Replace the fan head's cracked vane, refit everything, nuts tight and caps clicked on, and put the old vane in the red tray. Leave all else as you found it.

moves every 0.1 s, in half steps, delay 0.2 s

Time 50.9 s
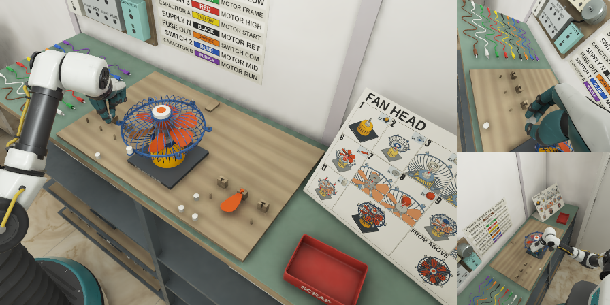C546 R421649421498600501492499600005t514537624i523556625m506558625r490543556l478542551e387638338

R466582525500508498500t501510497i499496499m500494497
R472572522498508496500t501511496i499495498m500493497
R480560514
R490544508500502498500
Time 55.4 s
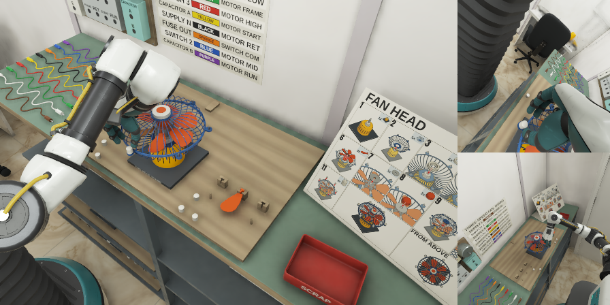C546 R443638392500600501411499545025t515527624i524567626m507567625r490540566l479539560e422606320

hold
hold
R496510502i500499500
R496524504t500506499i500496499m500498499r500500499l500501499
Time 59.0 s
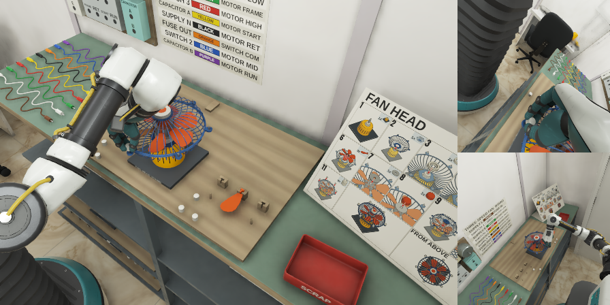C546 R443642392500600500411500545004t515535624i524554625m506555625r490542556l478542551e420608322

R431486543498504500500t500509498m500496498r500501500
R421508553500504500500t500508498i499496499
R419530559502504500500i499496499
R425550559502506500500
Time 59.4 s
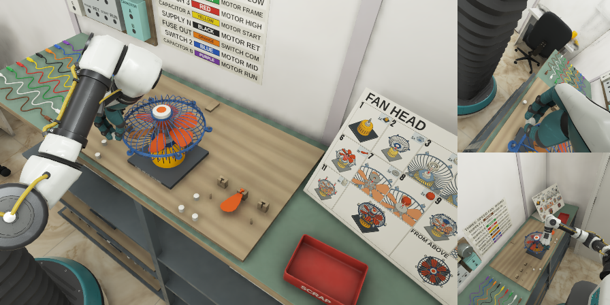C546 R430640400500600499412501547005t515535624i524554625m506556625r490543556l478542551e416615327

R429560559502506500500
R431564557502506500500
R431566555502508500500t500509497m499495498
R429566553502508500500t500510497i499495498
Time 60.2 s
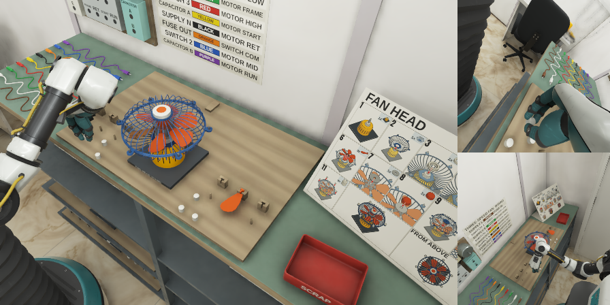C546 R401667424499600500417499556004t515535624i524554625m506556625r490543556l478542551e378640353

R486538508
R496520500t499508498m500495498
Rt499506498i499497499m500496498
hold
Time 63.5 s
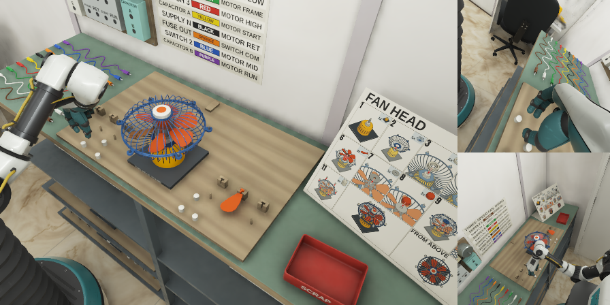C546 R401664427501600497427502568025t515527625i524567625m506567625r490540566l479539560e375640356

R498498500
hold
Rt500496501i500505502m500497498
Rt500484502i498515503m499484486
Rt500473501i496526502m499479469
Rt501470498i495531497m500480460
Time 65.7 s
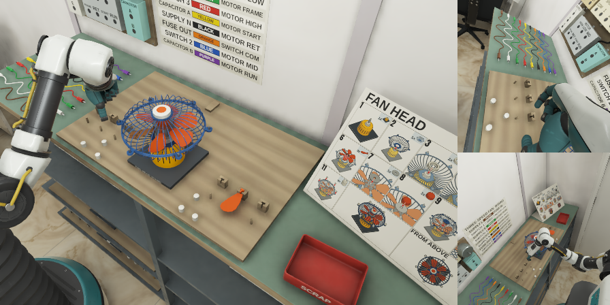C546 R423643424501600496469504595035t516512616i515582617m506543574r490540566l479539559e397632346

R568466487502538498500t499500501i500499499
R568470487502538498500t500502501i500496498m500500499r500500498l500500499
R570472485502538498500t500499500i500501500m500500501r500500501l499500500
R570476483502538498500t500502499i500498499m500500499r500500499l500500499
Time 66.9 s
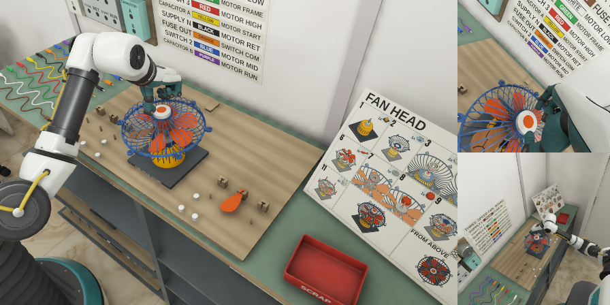C546 R460632416500600500544500590027t515517610i516576610m506543573r490540565l479539558e412621334

R496500500t500500499
R496512500t500504500i500496499m500500499r500501500l501500500
R496526500t500501500i500499500m501500500r499500500
R498532500t501506500i501494499m500500499r500500499l500500499
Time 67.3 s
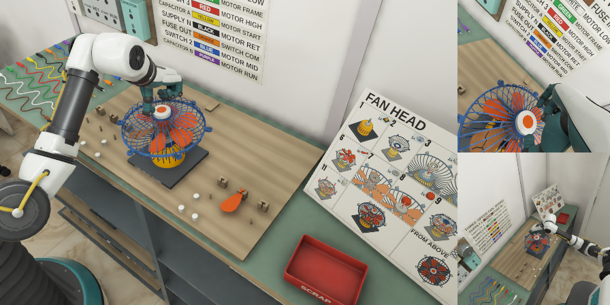C546 R460633416500600500544500590031t515515608i516579609m506544574r490540566l479539560e411621334

R498528502t501500499i500500499m500500501r500500501l500500501
R498516502i500501499l500500501
Rr500500501
Rt500498499
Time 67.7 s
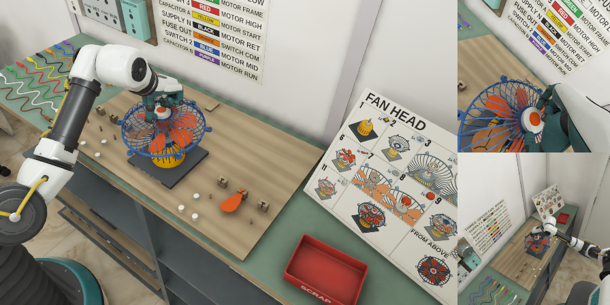C546 R460639416500600500544500590026t516518607i516576607m506544574r490540566l479539559e409623333

Rt500504500i500496501
Rt500505500
Ri500495500
R496498500t500501499i500498499r500500499
Rt500507498i501493497m500500497r500500497l500500498
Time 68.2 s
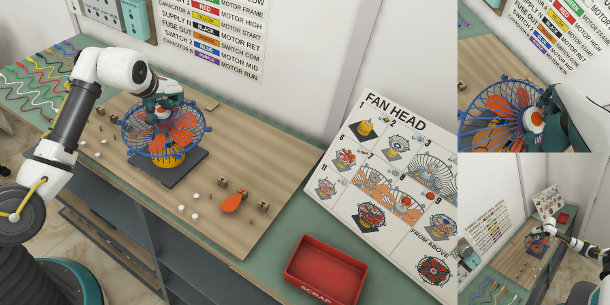C546 R460639416500600500544500590024t516520607i516575608m506544575r490540567l479539560e409623333

Rt501512496i502488495
Rt501513496i502487495m500500497r500500497l501500497
Rt501513497i502486496m500500497r500500497l501501497
Rm500500497r500500497
Rm500500497r500500497l500500498
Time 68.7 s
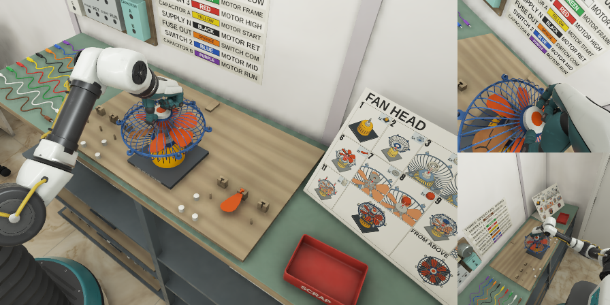C546 R460640416500600500544500590023t516521606i516574607m506544571r490540563l479539557e409623333

Rm500500497r500500497l500500498
hold
R498494500m500500497r500501497l500501498
R498492500
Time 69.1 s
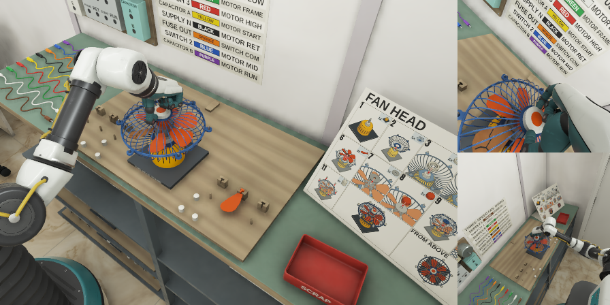C546 R460640416500600500544500590023t516521607i516574607m506544567r490540560l479540554e409623333

R498488500m500500497l500501498
R498486500
R496484500m500501498r499501499l500501498
R496482500
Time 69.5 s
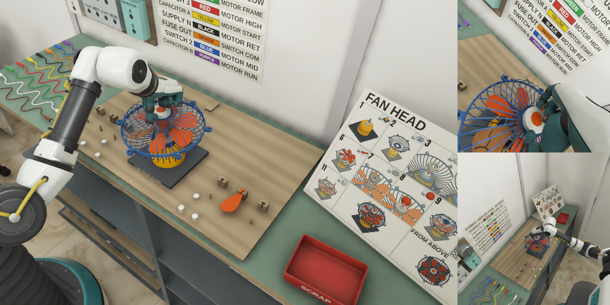C546 R460639416500600500544500590023t516521607i516574607m506544564r490541557l478541552e410623333

R498478500
R498474502t502514496r500501499
R496464502
R496456508
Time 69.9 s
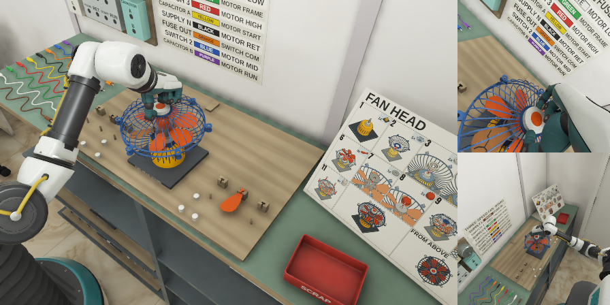C546 R460635416500600500544500590023t516521607i516574607m506545563r490542557l478542551e411622334

R489458532498504500500
R479466562498508498500
R469476583500508498500
R462486589500508500500
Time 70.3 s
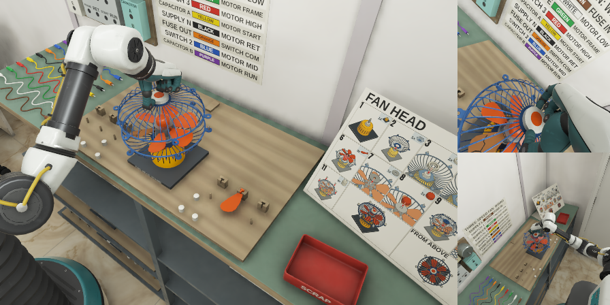C546 R459628420500600500545500589023t517521607i516574607m506545563r490542556l478542551e409623347

R458490591500508500500
R456492587502506500500
R456492587
R458494587
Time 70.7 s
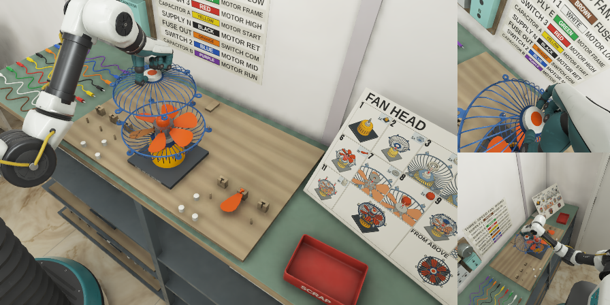C546 R451625439500600500551500586023t517521607i516574607m506545563r490542556l478542551e396623373

R462500591
R468510591498498498500
R474524588496496498500
R479540582496494498500
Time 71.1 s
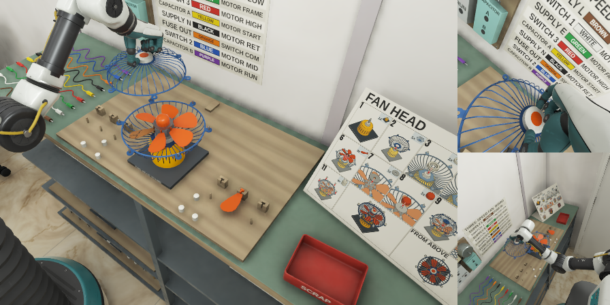C546 R444626459500600500551500586023t517521607i516574607m506545563r490542556l478542551e386617390

R485558566498494498500
R491574550500494498500
R495586532
R496590520502496500500
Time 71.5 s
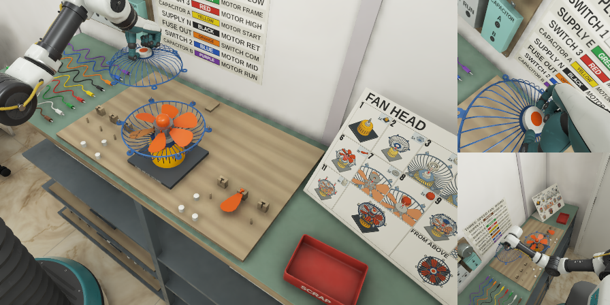C546 R440637475501600497547502588023t517521607i516574607m506545563r490542556l478542551e382612397

R498594510504496500500
R500590504504496500500
R500576498504498500500
R500558498
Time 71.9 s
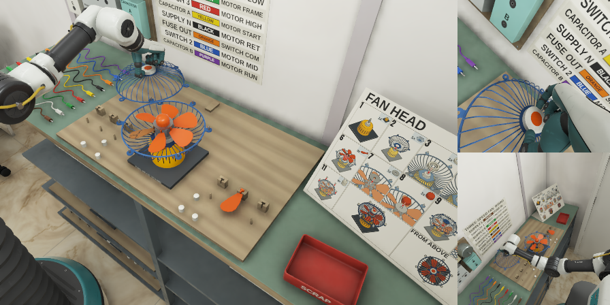C546 R440657480500600498544502590023t517521607i516574607m506545563r490542556l478542551e381613396

R498540498502500500500
R498526498502500500500t500510497i502490496
R498510498t500504499i501496499
R498500498t500499500i500501500
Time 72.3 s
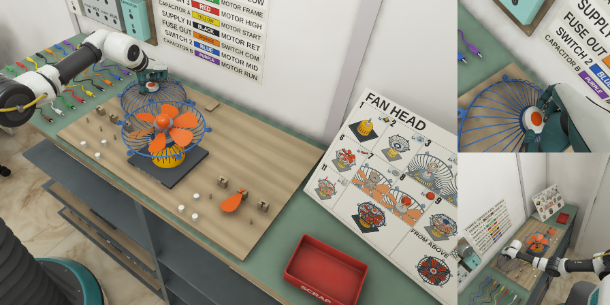C546 R440669480500600499543501590023t517521607i516574607m506545563r490542556l478542551e382613395

Rt499497500i499503500
Rt499496500i499504500
Rt499497500
Rm500500502r500499501l500499501
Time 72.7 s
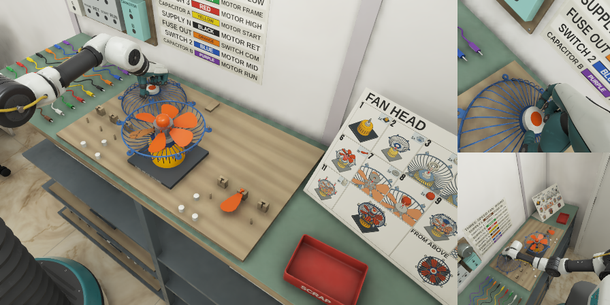C546 R440670480500600500543500590027t517518607i516576607m506545563r490542556l478542551e382614395

Rt500499500m500499506r500497503
Rm500500506r500498506l501498505
Rm500499505
hold
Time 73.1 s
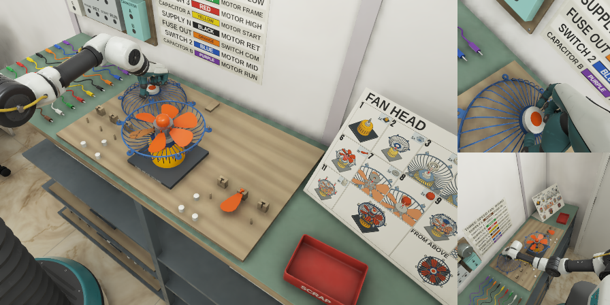C546 R440670480500600500543500590030t516516607i516578607m506544567r490540558l478541552e382614395

Rl500500502
Rm500500501r500500501
hold
R498482498
R498466498
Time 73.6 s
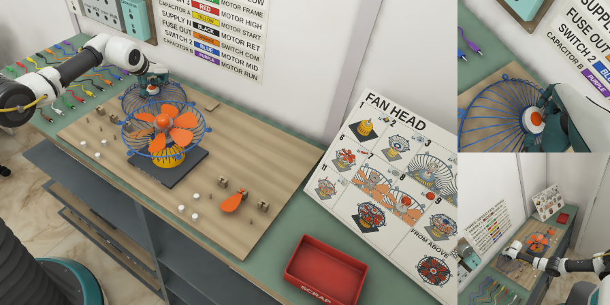C546 R440670480500600500543500590030t516516607i516578607m506543571r490540563l478540556e382614395

R502456492m500500501r500500501l501500501
R504456482500502500500m500500502r500500502l500500502
R506460478m500500503
R506468480500502502500r500500502l500500502
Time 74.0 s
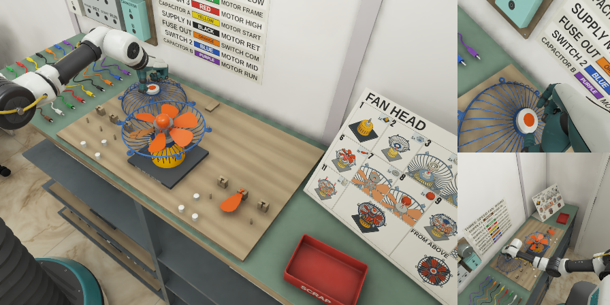C546 R441662478500600500544500590030t516516607i516578607m506543572r490540564l479539557e382615394

R504480488
R500492494
hold
hold
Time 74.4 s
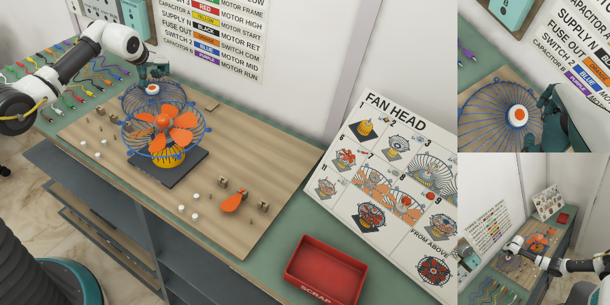C546 R442659475499600500545500589030t516516607i516578607m506543574r490540566l478539559e383617392

hold
hold
R496494500
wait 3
R498496498t500499501i500501502m500500501
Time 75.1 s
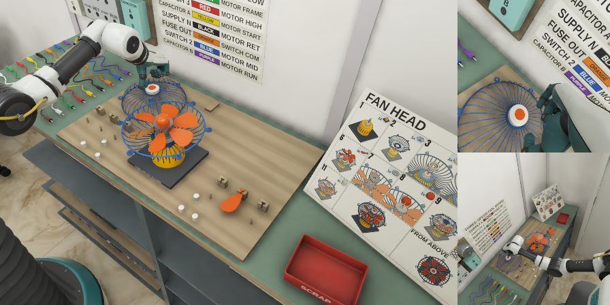C546 R442658476499600500545501589030t516516607i516578608m506543574r490540566l478539559e382617392

Rt501495508i500507510m500501512
Rt502487515i502517516m499514535
Rt499478515i505523514m499537547
Rt498478509i507518507m500558538
Rt499486502i506506501m501543518
Rt499493499i504502499m501528502
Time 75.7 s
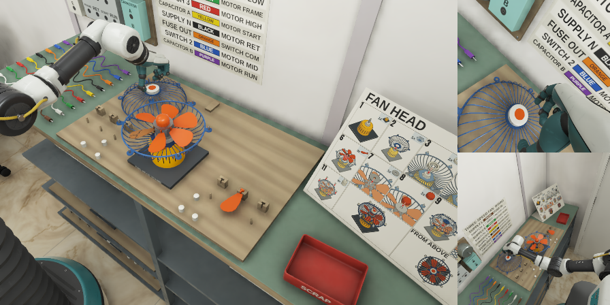C546 R442658475499600500545500589070t517498623i519601625m505565617r490540566l478539559e383617392

Rm501512499
hold
hold
R504484482500514500500t500511502i500491500m500488500
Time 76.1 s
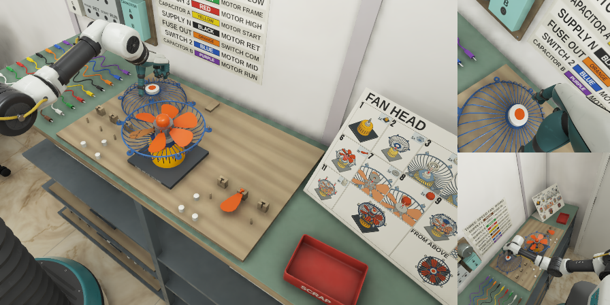C546 R442658475499600500545501589096t515488623i524601626m506604625r490540566l478539559e383617392

R513472462500530500500t500516502m500488500
R515468452498536500500t500515501m500489500
R515468452498536500500t500510500i500493499m500488500
R515468452498536502500t500509500i500491500m500488500
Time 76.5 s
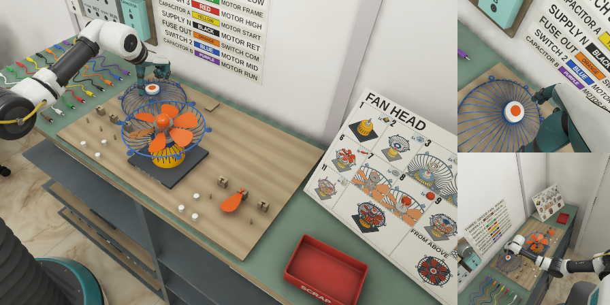C546 R444655470499600500557501582079t515500625i523592626m506595625r490540566l478539559e381620389

R515470452498536502500t500512500i500490500m500488500
R513470452498536500500i500489500m500489500
R513470450498536500500t500508500i500491500m500495500
R513468450498536500500t500502500i500495500m500495500
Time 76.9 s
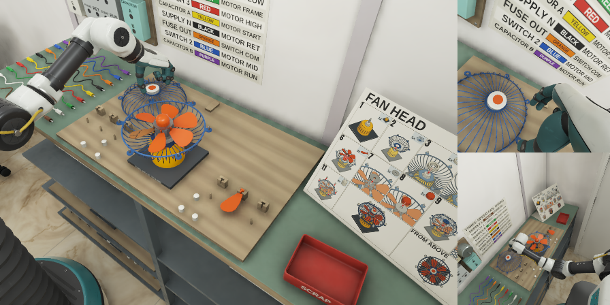C546 R448649460498600500577502564055t515512625i523582626m506582626r490540566l478539559e381623386

R513468450498536500500t500502500
R511472448498536500500t500502499i500497499m500497499
R511474448500536498500t500510498i500494499m500495498r500500498l501500498
R511474448500536498500t500501500i500500499m500500499r500500501l501500500
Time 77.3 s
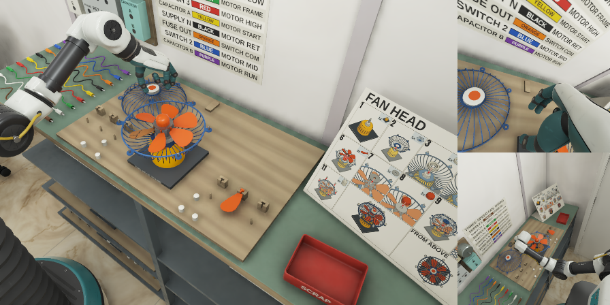C546 R451643449498600499591502541044t515517625i523576626m506576626r490540566l478539559e381625383

R511474450498534500500i500502500m500501500r500500501
R513476450498536500500m500503501
R513476450498536498500
R511478450498536498500
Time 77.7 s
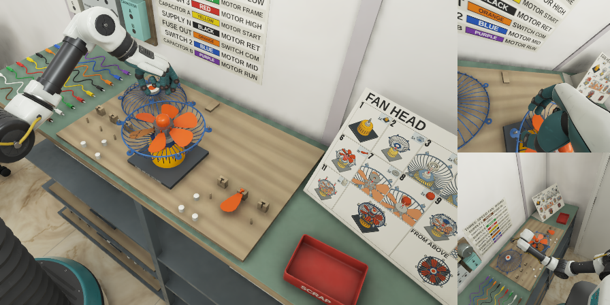C546 R454638438498600500599502515040t515520625i523574625m506575624r490540566l479539559e383626381

R509480450498536500500
R509482452500536500500
R509484454500536498500
R507490456500536498500
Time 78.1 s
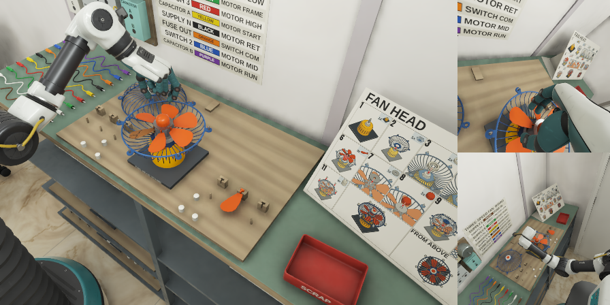C546 R457635428499600500599501488041t515519625i523575625m506575625r490540566l479539559e386625379

R505496460498534500500
R505502464498536500500
R502508472500534500500
R500506484500520500500
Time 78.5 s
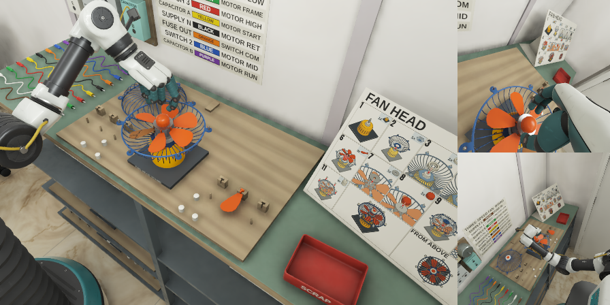C546 R459633419500600500593500462041t515519625i523575625m506575625r490540566l479539559e389625377

hold
hold
R496496500500500498500
hold
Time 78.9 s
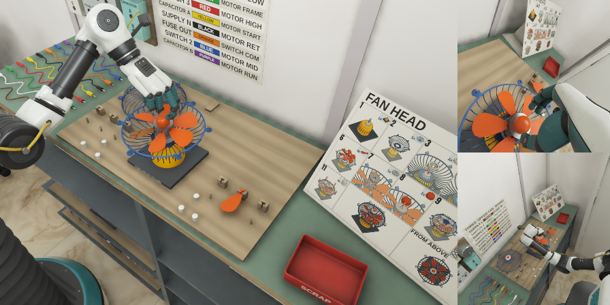C546 R460635416500600500587500451041t515519625i523575625m506575625r490540566l479539559e390625377

R496496500500500500500
R496498500
R498510500
R498524500
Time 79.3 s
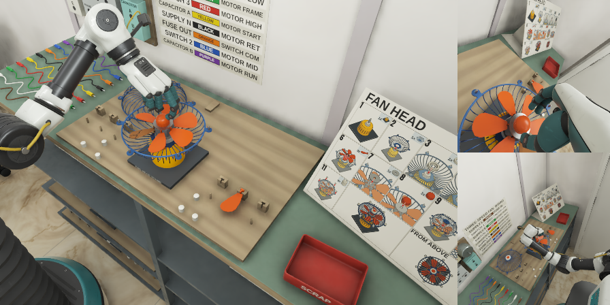C546 R459635416500600500587500451041t515519625i523575625m506575625r490540566l479539559e389625377

R496530500
R496526500
R496514500
hold
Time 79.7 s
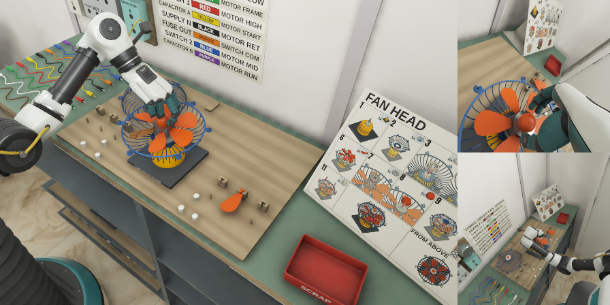C546 R460641416500600500587500451041t515519625i523575625m506575625r490540566l479539559e388627375

hold
R498496498t500507499i500496500m500495500
hold
Rt500506500i500496500
Rt500503500i500496500m500495500
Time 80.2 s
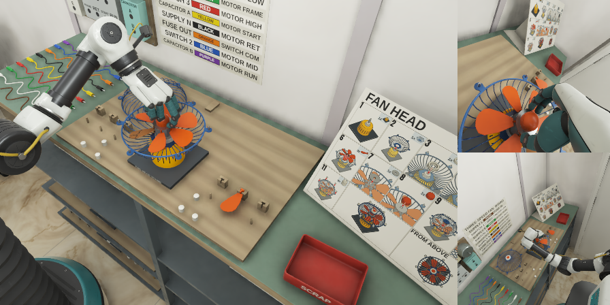C546 R459642416500600500587500451036t515522624i523573625m506573625r490540566l479539559e388627375

Rt500498500i500496500
Ri500496500m500495500
Rt500504500i500499500m500499500
Rt500511498i500497499m500497498r500500498l500500498
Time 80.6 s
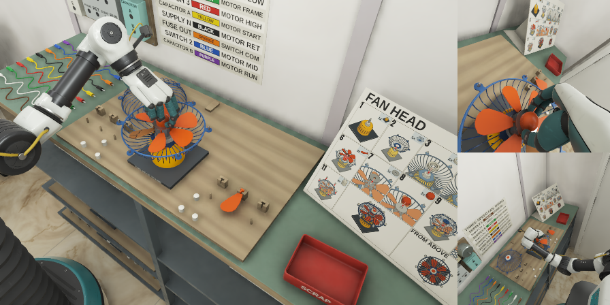C546 R460642416500600500587500451030t515523624i524569625m506569625r490540566l479539559e388627375

Rt501518496i499494498m500494497r500500497
Rt501517495i499493498m500492497l500500497
Rt501516496i499491498m500491497r500500497
Rr500500497l501500498
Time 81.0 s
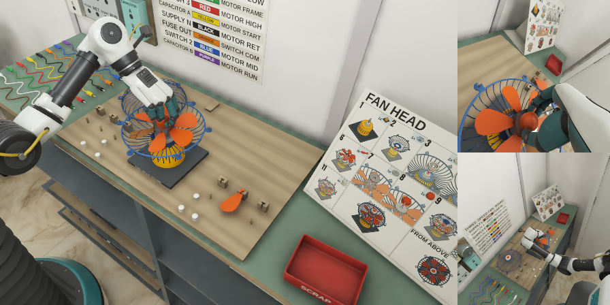C546 R459642416500600500587500451027t515526624i524569625m506568625r490540564l479540558e388627375

Rl501501498
Ri499492498r500500497l501501498
hold
R498496500500496500500r500501497l500500498
R498496500500478500500
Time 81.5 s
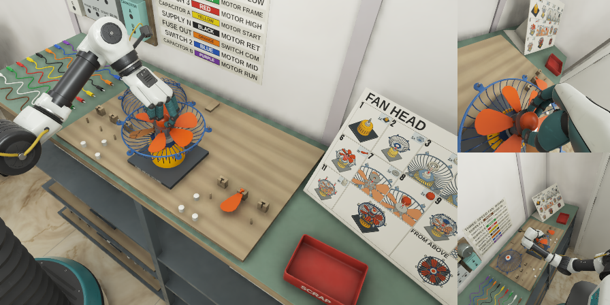C546 R459642416500600500587500451027t515526624i524568625m506568625r490540560l479540554e388627375

R496496500500452500500r500501498l500500498
R498496500500422500500
R498496500500400500500
R498496500502390498500t501517496m499493498r499501499l500501499
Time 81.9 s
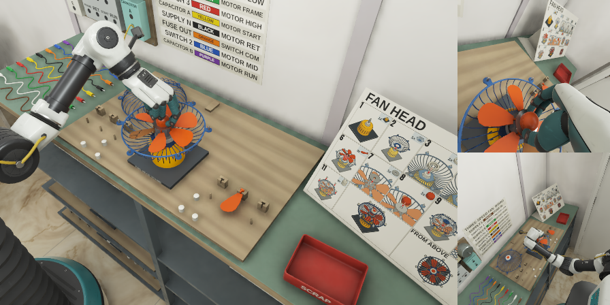C546 R460642416499600500599501483027t515526624i524568625m506567625r490541557l479540552e388631368

R498496500502388500500
R496496500500392500500
R496496500500394500500r500501499
R496496500502396500500
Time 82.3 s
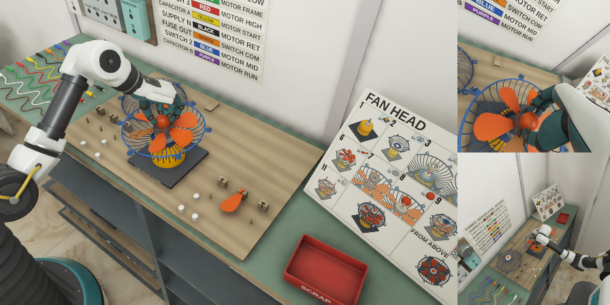C546 R460642416500600499580500559027t516526624i524568625m505567625r490542557l478541551e398632345

R496496500502398502500
R496496500500400502500
R498496500500400502500
R498496500502398502500
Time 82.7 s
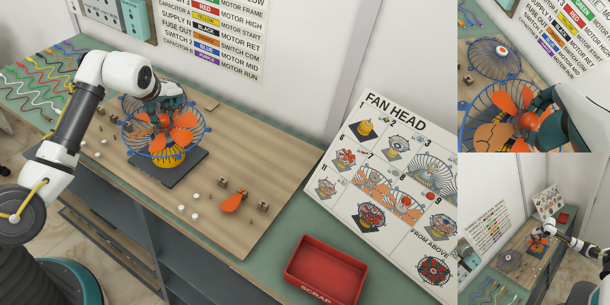C546 R460642416501600499517501599027t515526624i524568625m505568625r490542556l478541551e412620332

R498496500502396502500
R496498500500402502500t501510497i499495499m501495498
R496498502500420500500t500502500i500499500m500499500
R496496500500450500500t500499500i500502500m500502500
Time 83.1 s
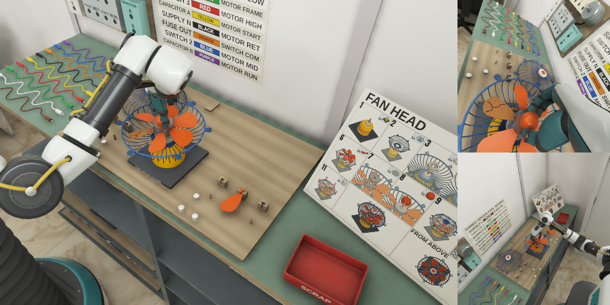C546 R460642416500600500445500584027t515526624i524568625m505568625r490542556l478541551e418613346

R496496498500498500500t499497500i500504500m499504500
R496498498500544500500t499495500i500506500m500506500r500500501l500500501
R496498498500578498500i500503500r500500503l500500503
R498496498500596498500i500502500m501503500r500499503l500499503
